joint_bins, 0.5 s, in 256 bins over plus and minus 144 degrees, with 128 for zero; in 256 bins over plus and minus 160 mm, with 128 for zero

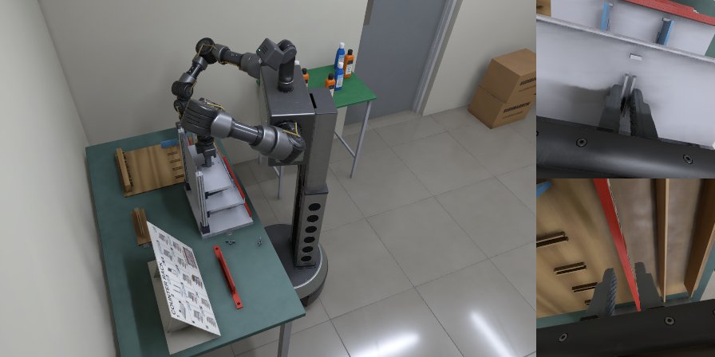R joints 88 45 -120 98 -47 11 37, 478 -280 930, -9 33 -94, -96 -27 0, 24. L joints 124 12 -116 131 -55 14 -139, 382 105 1142, 0 -1 -100, -26 96 -1, 12. Torso joints 862. Base. Camera 320 1462 2428, -10 -69 -72, -99 12 3

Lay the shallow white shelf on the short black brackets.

126 128 128 127 130 126 128 56 128 128 128 128 128 128 128 61 128 128 128 128
